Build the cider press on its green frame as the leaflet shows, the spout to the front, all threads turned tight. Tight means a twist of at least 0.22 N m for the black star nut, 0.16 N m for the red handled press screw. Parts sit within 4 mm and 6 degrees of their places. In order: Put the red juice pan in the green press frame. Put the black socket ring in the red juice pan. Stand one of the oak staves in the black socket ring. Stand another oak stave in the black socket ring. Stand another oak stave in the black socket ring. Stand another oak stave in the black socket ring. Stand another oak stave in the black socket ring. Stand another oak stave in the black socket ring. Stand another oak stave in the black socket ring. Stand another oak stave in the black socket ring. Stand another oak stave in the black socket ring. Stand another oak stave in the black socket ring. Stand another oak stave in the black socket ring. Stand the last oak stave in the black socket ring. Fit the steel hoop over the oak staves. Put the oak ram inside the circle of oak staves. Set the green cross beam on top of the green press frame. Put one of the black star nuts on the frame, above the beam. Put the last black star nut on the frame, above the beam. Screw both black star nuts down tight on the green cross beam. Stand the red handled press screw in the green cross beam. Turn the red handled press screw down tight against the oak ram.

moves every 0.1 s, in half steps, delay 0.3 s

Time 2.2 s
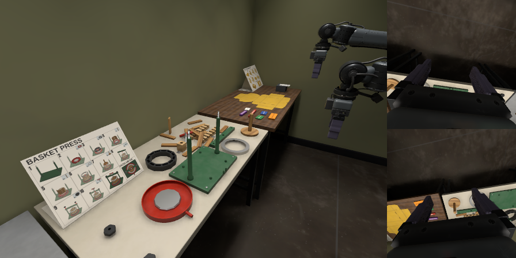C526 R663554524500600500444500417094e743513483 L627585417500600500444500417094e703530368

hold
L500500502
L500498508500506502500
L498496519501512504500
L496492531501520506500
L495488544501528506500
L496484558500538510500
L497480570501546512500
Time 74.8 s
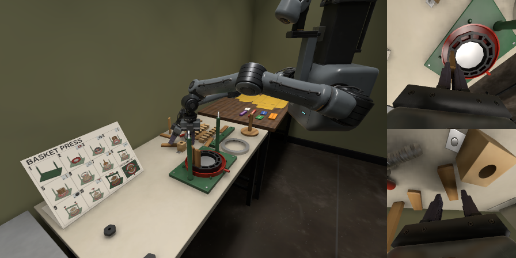C526 R457659534450587502495500400045e559580559 L492629476501600499600499493010e549537431

hold
R500500502500500500460
R500500502500500500460
R500500500500500500460
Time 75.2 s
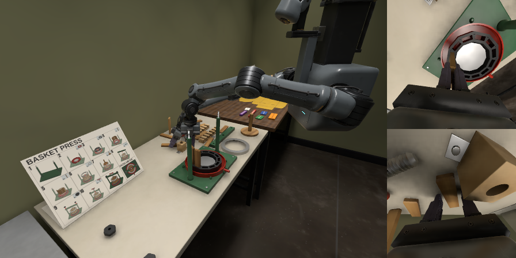C526 R457664534450586502495500400045e559582557 L492633476501600499600499493010e548540431

hold
R500500500500500500467
hold
hold
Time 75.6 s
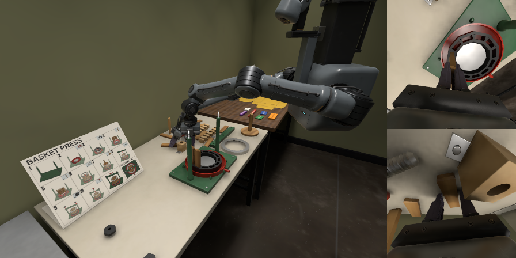C526 R457664534450586502495500400033e559582557 L492633476501600499600499493010e548540431

hold
hold
hold
L500502500500500500513
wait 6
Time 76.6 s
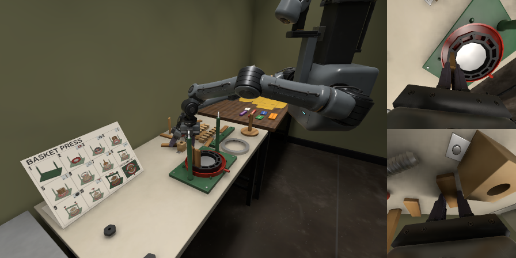C526 R457664534450586502495500400028e559582557 L492633476501600499600499493010e548540431

hold
R500484500 L500482502500500500506
R500456500500498502500 L501454504502498500500
R498428498497492507500 L505432513505490493500
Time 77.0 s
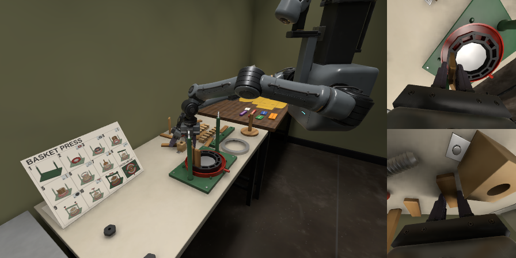C526 R457664534450586502495500400028e559582557 L492634476501600499600499493023e548540431

R497410497491486514500e519468572 L510426529509480486500
R505410497488480521500e533472589 L517430543512476481500
R525422495489478525500e550484600 L520436547512474479500
R547434490489478527500 L523442550511472477500e520498553
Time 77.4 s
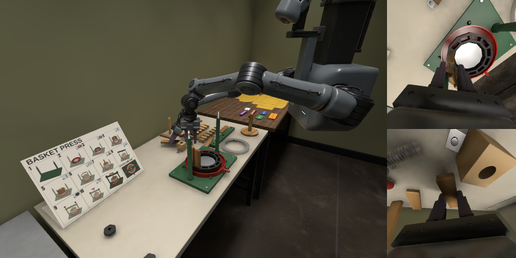C526 R457655534448585500498499400028e560579562 L493625477503600501600497496029e550536431

R561440489489478527500 L524446554509474476500e521494553
R569446489489478527500 L523448559509474476500e521492542
R576452490487478527500 L523450561509474476500e515498530
R579454489487480527500 L526452562507474474500e512504526
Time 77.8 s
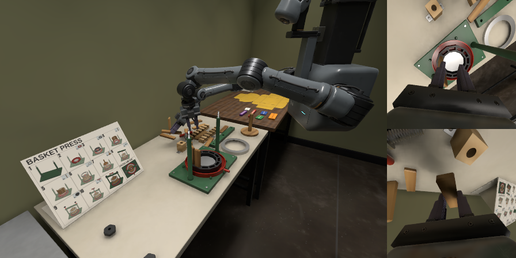C526 R462637532434574485514493401028e570575583 L497610487517598512597481515029e553534440

R583454488490480529500 L526452564507476474500e509508523
R583454488492480528500 L526454564507476474500e504514520
R584456490490482529500 L524456562505476474500e502518518
R584456490490482531500 L520460557503478475500e501522516
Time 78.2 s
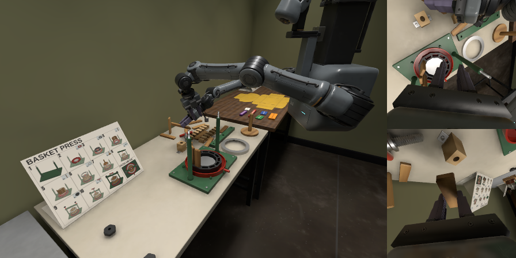C526 R478626530424558469531489405028e588575601 L502599500531592522587463532029e557533448

R584454490490482531500 L519468549504482479500e501524516
R584454490490484531500 L511478532503488485500e500520510
R582456493492486530500 L503490514
R572462493492488528500
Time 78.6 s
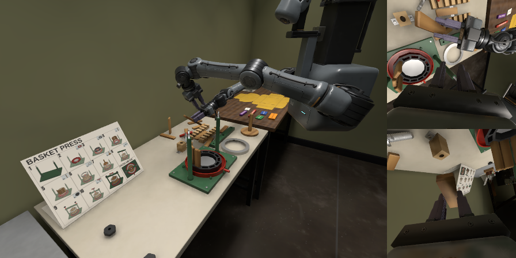C526 R497616528419538455546492411028e606574612 L507589514544584531572446544029e558537452

R558470494493490524500
R536480496495492515500
R514492499
hold
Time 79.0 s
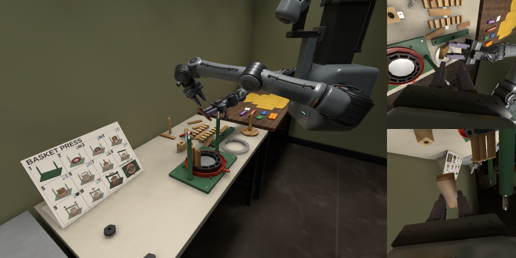C526 R514606526419517444556498417028e622571616 L509586518548581535566441547029e558540454

L500500500
hold
hold
L510518508500498500500e498490492
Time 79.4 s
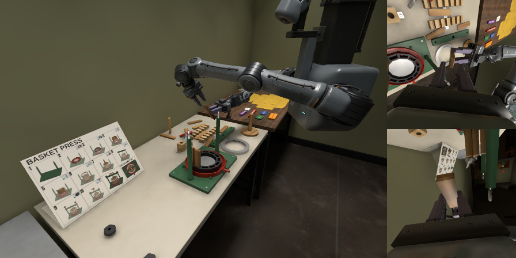C526 R519603526420510441559500419028e625570617 L509586518548581535566441547029e558540454

L520536516e497484486
L525540519e494486483
L522536516e494490483
L514522509e496496491
Le499498496
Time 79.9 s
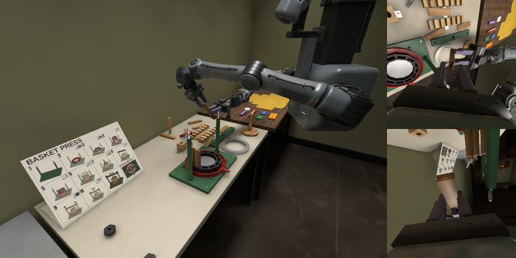C526 R519603526420510441559500419028e625570617 L510589519547581535565441548029e558538452

hold
L500500500500500500470
hold
hold
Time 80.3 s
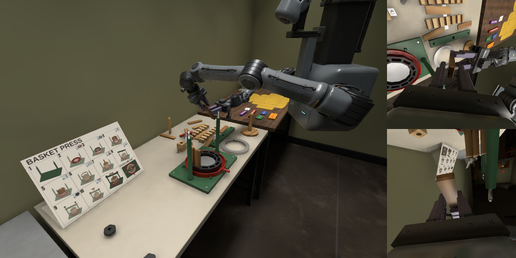C526 R519603526420510441559500419028e625570617 L514595522547581535565441548029e557537450

hold
hold
hold
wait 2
R500500500500500500517
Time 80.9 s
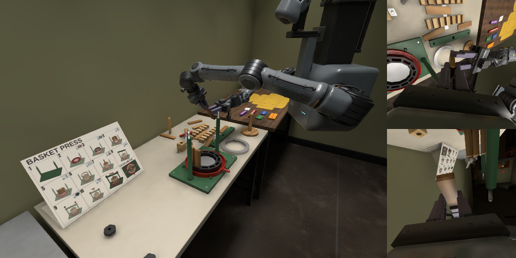C526 R519603526420510441559500419028e625570617 L514595522547581535565441548011e557537450

hold
hold
hold
hold
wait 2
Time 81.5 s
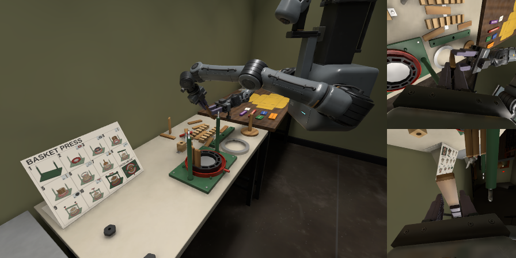C526 R519603526420510441559500419045e625570617 L514595522547581535565441548011e557537450

hold
R500500502
R508504517501504496500 L497504495501504504500
R509510535502508491500 L493508487502510508500e497488486
R482522539503516485500 L489514478503518514500e495482478
R445536532501522477500 L485518470502522520500
R426540528501524475500 L480520465503526524500
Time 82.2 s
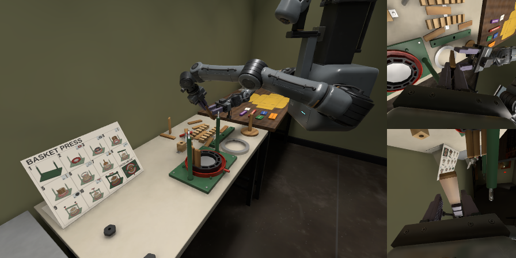C526 R520604528419512443557499418045e626569617 L514596521546582534567442546011e557536450

R425540530503526475500 L480520465503528524500
R429540533503528475500 L483522467503528522500
R431540533503528477500 L485522466503530522500
R431540533503530477500e438514478 L482520465501530522500
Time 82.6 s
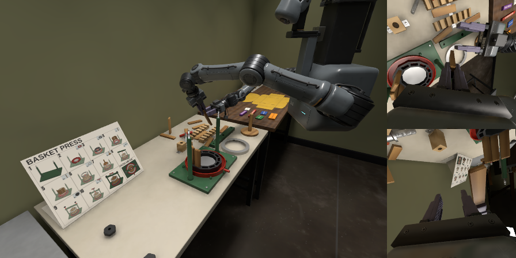C526 R508612536414526457543492410045e623570617 L510600514539588528582453531011e556532445

R431538531504530479500e433512473 L482520465500530520500
R431540533504530479500e433510471 L482522465500530518500
R431542533502530479500e429512464 L482522465498530519500
R431538533502530481500 L483520467498530521500
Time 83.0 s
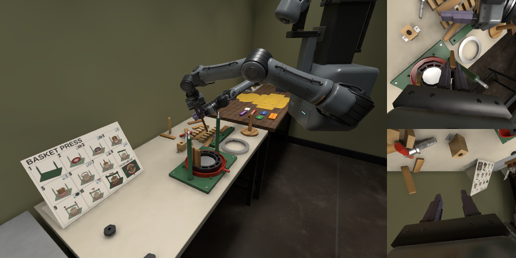C526 R493620543413543477520488403045e610574613 L507605507530593522594468510011e556527442

R431538533504532481500 L483522467496532519500e503492497
R433538533504532481500 L482520465496532517500e500498498
R433538531504532483500 L482520465496532517500e500498498
R435538532505532485500 L482520465494532518500e502496498
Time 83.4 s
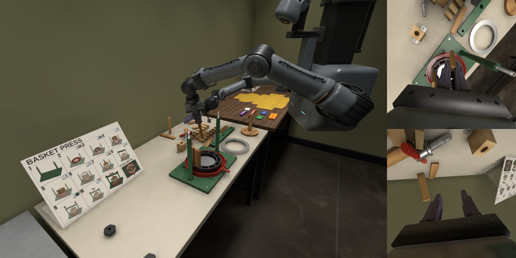C526 R478629550417556497496489401045e595577605 L503610499520597515598482488011e558523441

R435538532505532485500 L484522465493532516500e500498498
R433538533505534485500 L484520465493532516500e497498497
R437538530505532487500 L483522467493530514500e497502495
R457544519504524491500 L486530474492524512500e493512497
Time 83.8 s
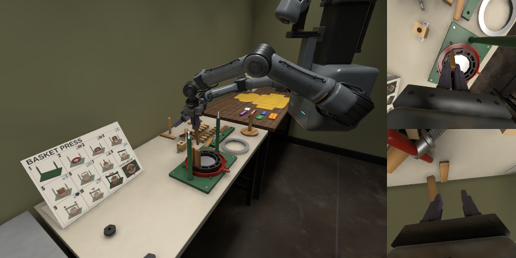C526 R463638558426565518471494404045e579580592 L499614492510599507593493465011e558522440

R476548513503514495500 L492538483493516508500e489520498
R491534508502506498500 L498526492497508503500
hold
hold
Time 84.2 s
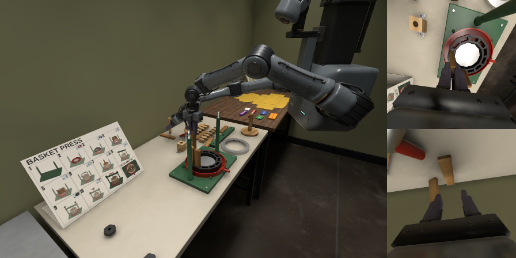C526 R451647563438571534452500412045e565582572 L496620485501600501584500446010e557523439

hold
R500518500 L500514500502502500500
R500536498 L500526498e487524488
R502544498 L500532498e483534489
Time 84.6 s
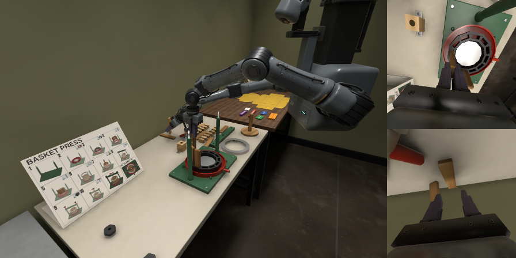C526 R451650564439571535450500413045e563583568 L495622485500600500583500445010e556525439

R500542500 L500530498e486530493
R498540500500500502500 L500532500e489528494
R500536498 L500534500e489530496
R502522498 L500522500
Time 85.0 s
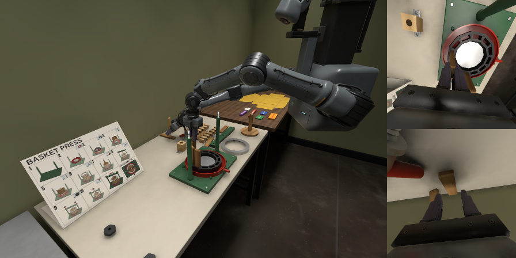C526 R451657563439571535450500413045e563586566 L495628484500600501583500444010e554529438

hold
hold
R500500502500500500460
R500500502500500500460
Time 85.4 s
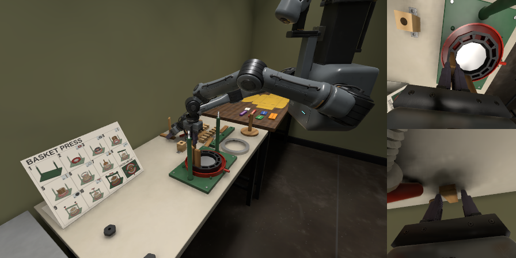C526 R451663563438570535450500413045e563589562 L495633484501600501583500444010e552535437

R500500500500500500460
hold
hold
R500500500500500500469
hold
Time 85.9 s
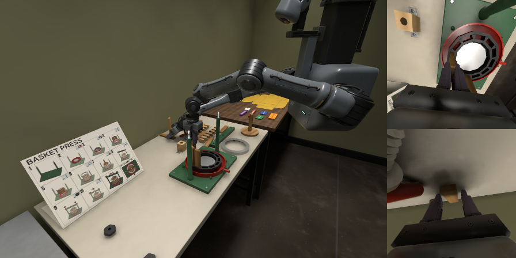C526 R451663563438570535450500413038e563589562 L495633484501600500583500444010e552535438

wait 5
L500502502500500502513
hold
hold
L500502500
hold
